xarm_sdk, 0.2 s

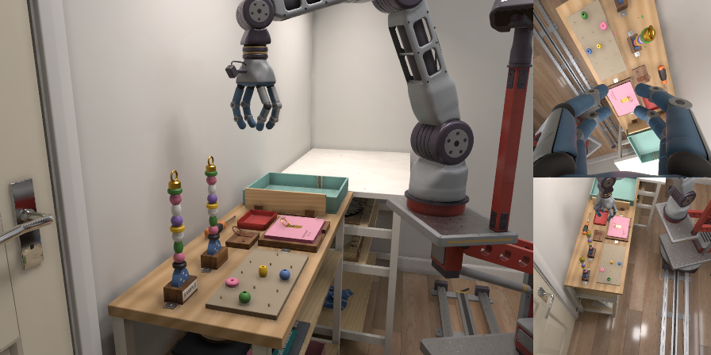R 824 105 1129, 0 0 -100, 70 -71 0, 37, tips 19 -26 147, 18 26 147, -18 26 146, -18 -26 147. Base. Camera 899 1130 1243, -9 -97 -24, -100 10 -1
arm.set_servo_cartesian([824.0, 104.7, 1129.4, 180.0, -0.1, 44.5])
arm.set_gripper_position(248)
arm.move_thumb(18.7, -26.4, 146.9)
arm.move_index(18.4, 26.4, 146.6)
arm.move_middle(-18.4, 25.8, 146.3)
arm.move_ring(-18.4, -25.9, 146.5)
base.move(0.0, 0.0, 0.0)

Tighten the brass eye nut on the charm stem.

finish()
